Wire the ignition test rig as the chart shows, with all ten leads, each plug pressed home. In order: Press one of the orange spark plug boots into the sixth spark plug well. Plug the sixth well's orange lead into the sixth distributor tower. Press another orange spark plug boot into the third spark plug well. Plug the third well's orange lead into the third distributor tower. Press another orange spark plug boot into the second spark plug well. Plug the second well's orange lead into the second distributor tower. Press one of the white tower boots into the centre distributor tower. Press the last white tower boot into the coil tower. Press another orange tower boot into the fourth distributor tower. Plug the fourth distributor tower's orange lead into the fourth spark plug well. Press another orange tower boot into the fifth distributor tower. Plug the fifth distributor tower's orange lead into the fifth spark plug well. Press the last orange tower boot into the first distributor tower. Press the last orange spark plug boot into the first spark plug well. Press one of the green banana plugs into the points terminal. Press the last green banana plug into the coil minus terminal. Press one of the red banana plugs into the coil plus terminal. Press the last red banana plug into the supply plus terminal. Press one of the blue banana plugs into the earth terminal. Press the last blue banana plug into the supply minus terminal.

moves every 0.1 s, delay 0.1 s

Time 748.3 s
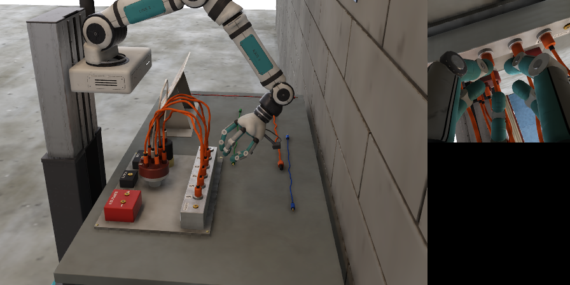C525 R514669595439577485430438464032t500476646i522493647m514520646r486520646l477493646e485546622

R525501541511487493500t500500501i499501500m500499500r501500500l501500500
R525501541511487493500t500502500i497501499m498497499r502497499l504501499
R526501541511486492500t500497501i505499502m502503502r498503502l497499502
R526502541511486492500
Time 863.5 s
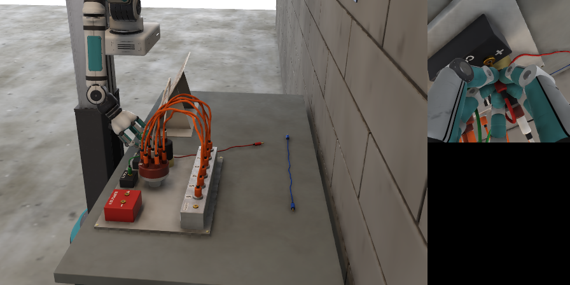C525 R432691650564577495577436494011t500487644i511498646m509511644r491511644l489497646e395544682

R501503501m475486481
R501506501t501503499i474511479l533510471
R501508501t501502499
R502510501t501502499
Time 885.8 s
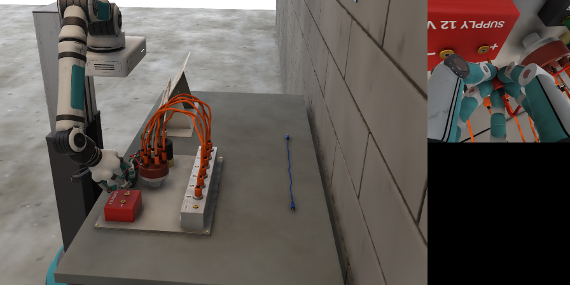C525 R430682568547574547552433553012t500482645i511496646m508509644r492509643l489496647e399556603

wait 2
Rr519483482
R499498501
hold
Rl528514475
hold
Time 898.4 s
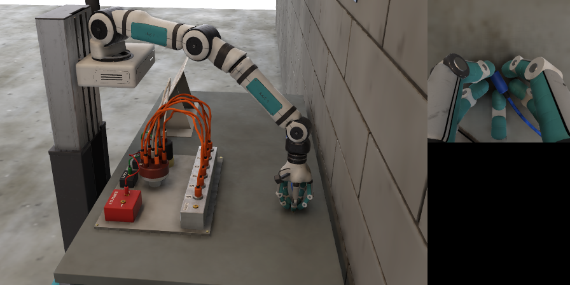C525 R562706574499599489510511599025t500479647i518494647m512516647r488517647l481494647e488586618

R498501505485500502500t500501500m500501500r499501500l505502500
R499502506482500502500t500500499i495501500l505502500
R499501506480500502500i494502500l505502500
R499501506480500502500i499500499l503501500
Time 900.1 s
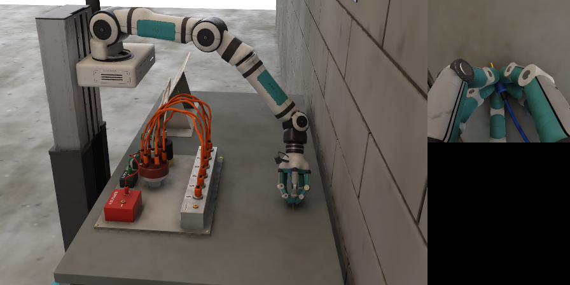C525 R563703577495582443508557581011t500488644i511497646m510510643r490511643l489497646e493582633

R499474500
R499482500
hold
hold
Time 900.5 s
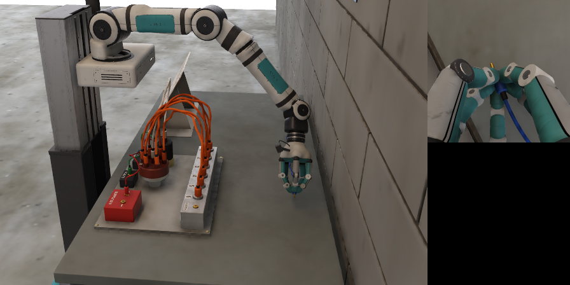C525 R563693577495582443509557581011t500488644i511497646m510510643r490511643l489497646e493573633

hold
R498482501501502499500
R496464502502504498500
R494451504504507496500t500511493i470509476m482484484r518485485
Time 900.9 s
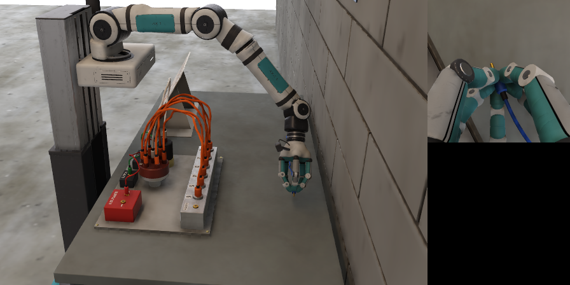C525 R562691577494582443510557582011t500488644i511497646m510510643r490511643l489497646e493571633

R491449506507510495500
R491446507507512494500
R490446508507513494500
R490446508508513493500
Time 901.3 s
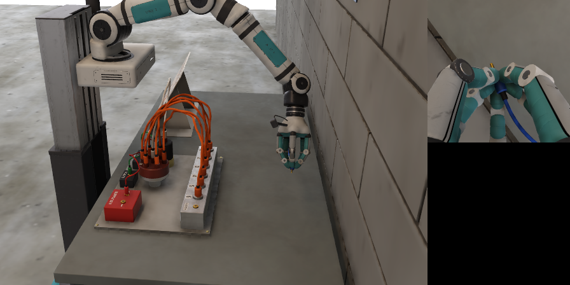C525 R560670580494587451524549584011t500488644i511497646m509510643r490511643l489497646e488551633

R490446508508513493500
R490446508508513494500i471509476m481485484r519486485
R490446509508513494500
R489446508508513494500
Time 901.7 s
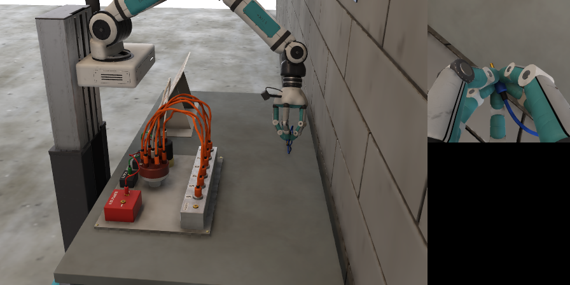C525 R555645584495593463547535581011t500488644i511497646m509511643r490511643l489497646e475529634

R489446508507512494500
R489446508507512494500
R490446509508513494500
R490446508508513494500
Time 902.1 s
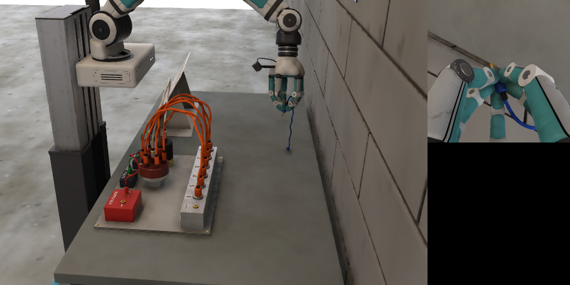C525 R551625588498596472562523575011t500488644i511497646m509511643r490511643l489497646e467519636

R489447508508512494500
R489449507507512494500t500510494i470509476m481485483r520486484
R490452507507511494500
R491456506506510495500
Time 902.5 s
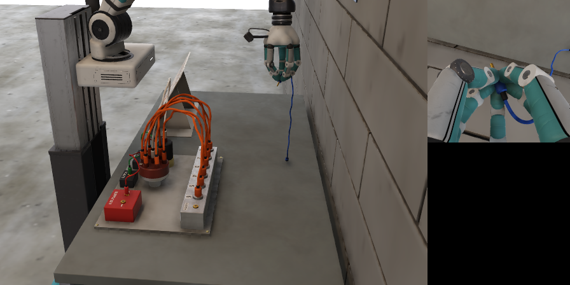C525 R547600592504599484578507563011t500488644i511497646m509511643r490511643l489497646e453507639

R491460505506509496500
R492465505505508496500
R493469504504507496500
R494473503504506497500
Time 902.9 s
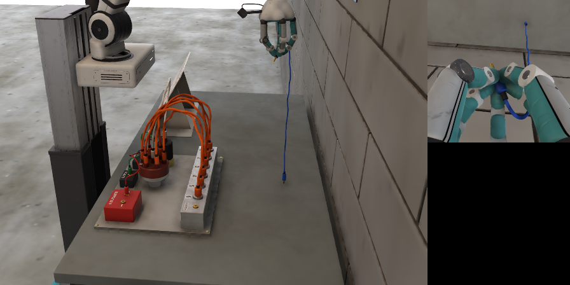C525 R544585594509599490584498554011t500488644i511497646m509511643r490511643l489497646e447504640

R494477502503505497500
R494483499503504498500m480485483r520486484
R493491496502502499500
R493513494502500499500
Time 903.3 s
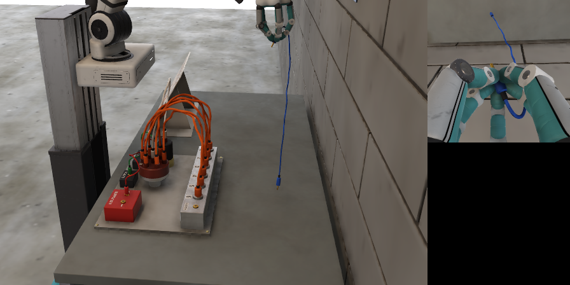C525 R542575595512599494588492546011t500488644i510497646m509511643r490511643l489497646e442502641

R491534493502499498500
R486545489503498497500
R481547485504497495500
R479546480505496495500
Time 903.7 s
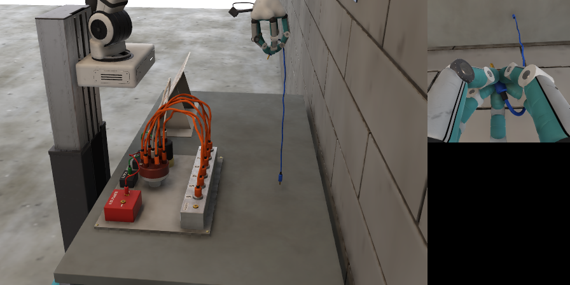C525 R539588592515599498587488547011t500488644i510497646m509511643r490511643l489497646e441502639

R478545476505496495500t500509495i470509475m479485482r521486483l527507479
R480543473505496495500
R481541470504496496500
R482540467504496496500
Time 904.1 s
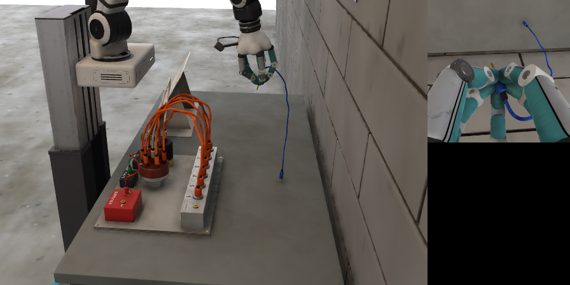C525 R530608583522597506583478551011t500488644i510497646m509511643r491511643l489497646e442504633

R482539465505497495500
R483537464505497495500
R483536463504496495500
R484536462504496495500
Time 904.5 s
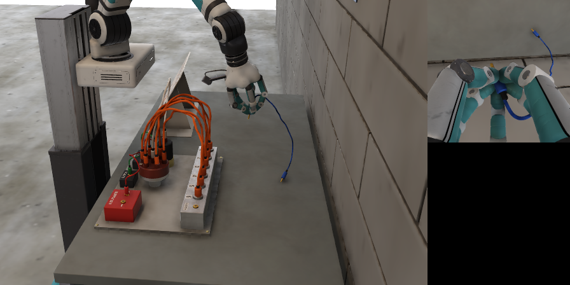C525 R523627566528595516578468554011t500488644i510497646m509511643r491511643l489497646e446513616

R483536463504497496500
R481536465504497496500
R478536466504496495500
R473536470504496495500
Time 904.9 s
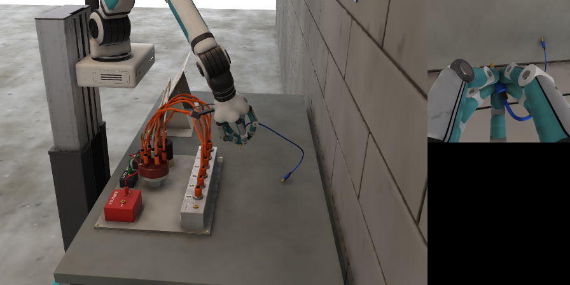C525 R517641552532592523573460555011t500488644i510497646m509511643r491511643l489497646e447523604

R469536475504496495500
R463534483504497495500t500509495m478485482r522486483
R458532492504497496500
R455528502504496496500
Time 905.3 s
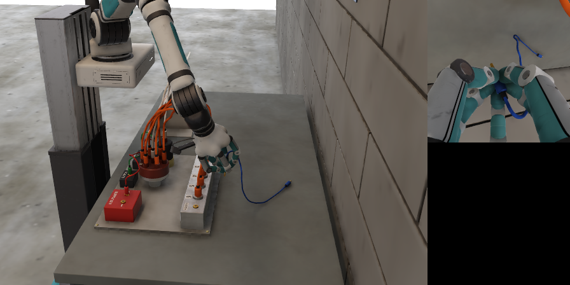C525 R502658540538587532566450556011t500488644i510497646m509511643r491511643l489497646e442538588

R455527509504496496500
R463530512504497496500
R475534513504497497500
R490532512503498498500
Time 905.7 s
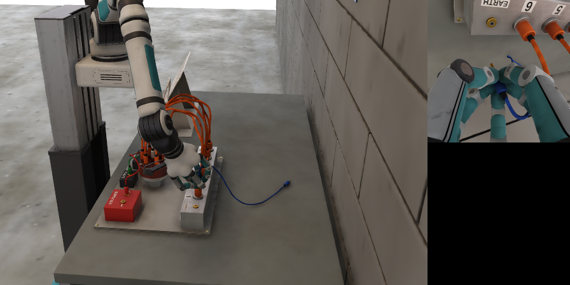C525 R485672544541582540560443556011t500488644i510497646m509511643r491511643l489497646e436545581

R501525509
R503513506
hold
hold
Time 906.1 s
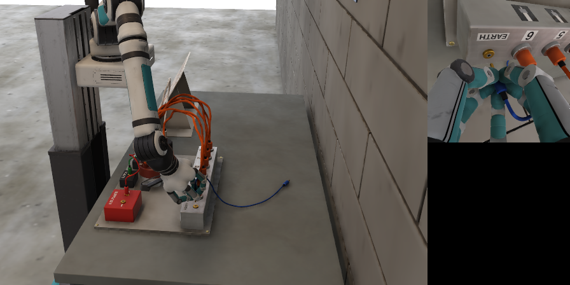C525 R484681547541581542558441556011t500488644i510497646m509511643r491511643l489497646e437550579

Rt500508495m477486481r522487483
hold
Rm477486482l527506480
R500499501i470510474
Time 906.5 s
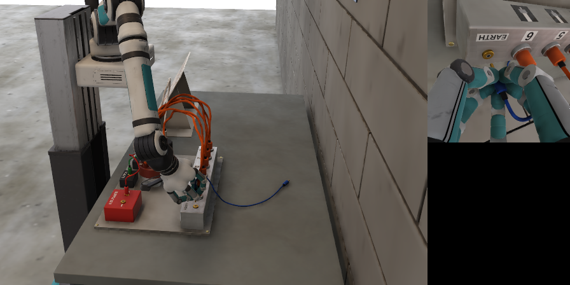C525 R484681547541581542558441556011t500488644i510497646m509511643r491512643l489497646e437549579

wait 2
Ri470509475r521487484
hold
Rr522487484
R499501502499500500500
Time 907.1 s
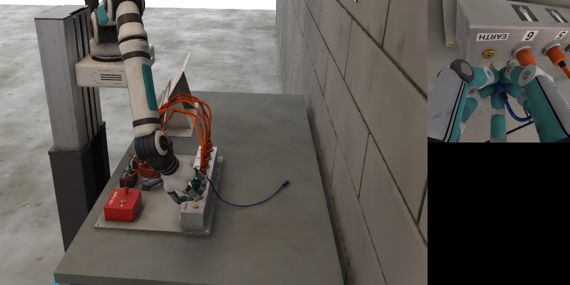C525 R484681547541581542558441556011t500488644i510497646m509511643r491512643l489497646e437549579

R500504503498499500500t500507496
R500505502r522487483
R499505502
R499504501
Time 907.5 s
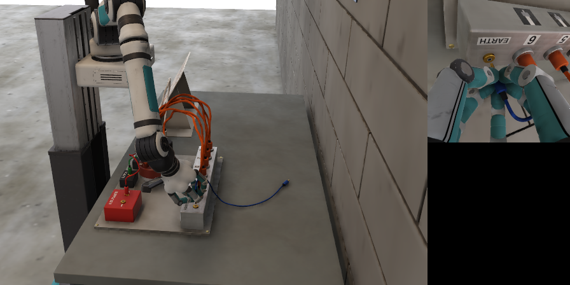C525 R485683547541582541558442557011t500488644i510497646m509511643r491512643l489497646e437550579

R499503501
R499503501
R499503501
R500503501
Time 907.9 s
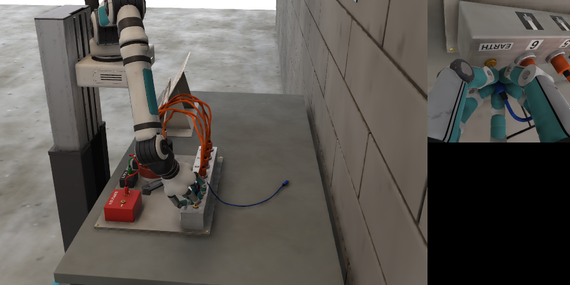C525 R484685547541582541558442557011t500488644i510497646m509511643r491512643l489497646e437552579

R500505501i470510474l527507480
R500507502m477487482
R500508502i470509475m478487483
R500508502r522487484
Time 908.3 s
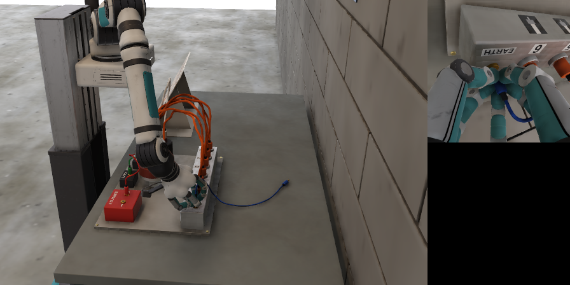C525 R485686547541582541558442557012t500488644i510498646m508511643r491512643l489498646e437553578

R500509502
R500509503t500506497r522486483
R501508503
hold
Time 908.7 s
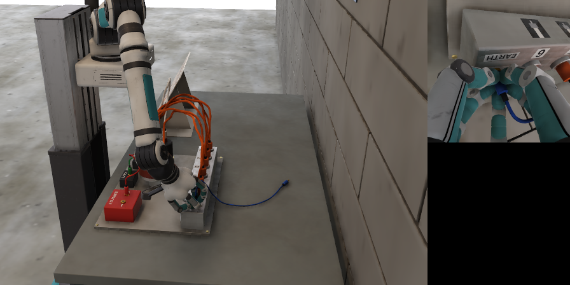C525 R484688547541581541558442557012t500489643i510498646m509512643r491513643l489498645e438555578

hold
R500502502t500503499i483505489m490491493r510491493l514503491
R500499502t500500499i499500500m500499500r500499500l501500500
R500498502t500499500i501500500m500501500r500501500l499500500
R499498501
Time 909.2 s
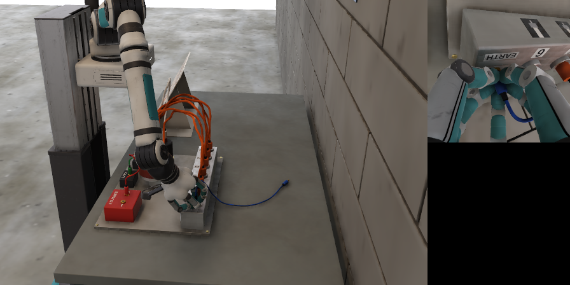C525 R484688547541582541558442557013t500488644i511498646m510512644r490512644l488498646e437554578

R497495499t500500499i500500499m499501500r501501500l500500499
R495489497t500499499i500500499l500500499
R492484494t500496500i504499499m501504499r499504499l497499499
R490480491i504499500
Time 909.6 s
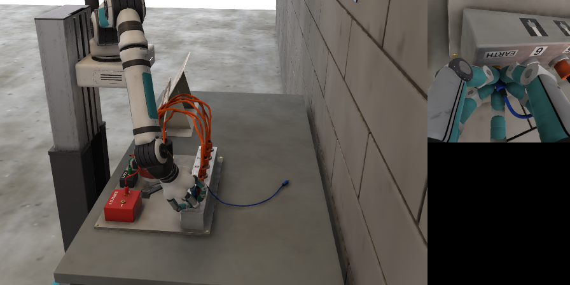C525 R483685546541582541558442557016t500486643i513497646m510514644r489514644l487498646e436552578

R488477490t500497501i504499500m502503500r498503500l496498500
R488476489t500496502i506497501m502503502r498503502l494497501
R492484494t500495502r498502502l495497501
Ri505497501m501501502r499501503l496497501
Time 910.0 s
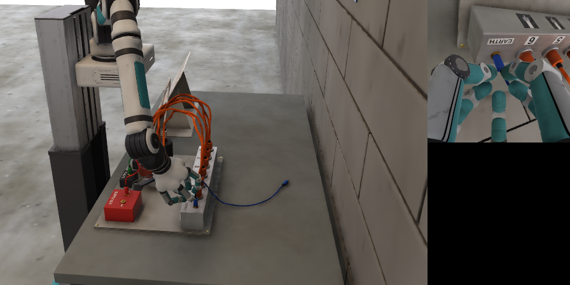C525 R479676541541582540558442557025t500481645i518495646m512517645r487518644l481495646e433547579

R499499501500499500500t500497502
Rt500498501
R499497501500500500500
R498484500501503501500
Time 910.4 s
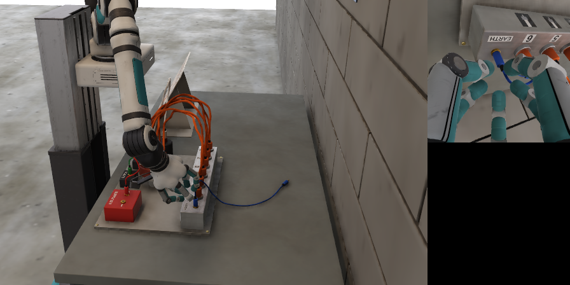C525 R478675541541582541558442558029t500478647i522493647m513518646r486519647l479493646e433547579

R498470499501507502500
R501463502502512503500
R504462506504515504500
R507461508505517505500
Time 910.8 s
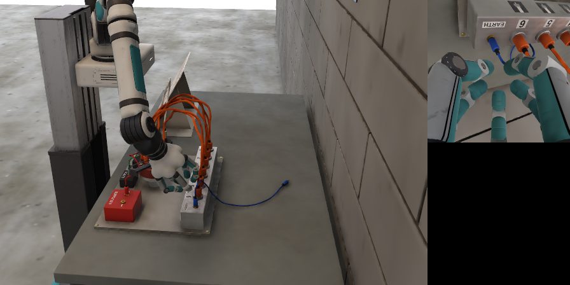C525 R479663541543582537567443548030t500477646i522493647m513518646r487519647l479493646e431535585

R509462509505518505500
R509463510504518505500
R510463510504517505500
R513465513505517505500
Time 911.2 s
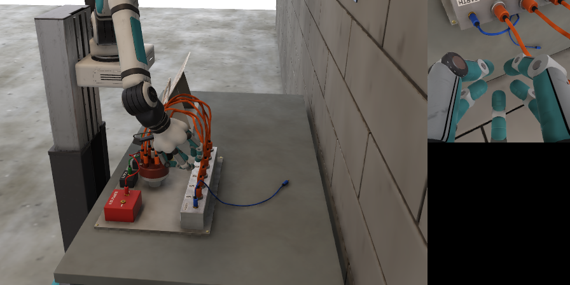C525 R482647544546583531581447524030t500477646i522493647m513518646r487519647l479493646e430522595

R516468515505517505500
R520472519504517505500
R522476521504517505500
R525480524504518505500
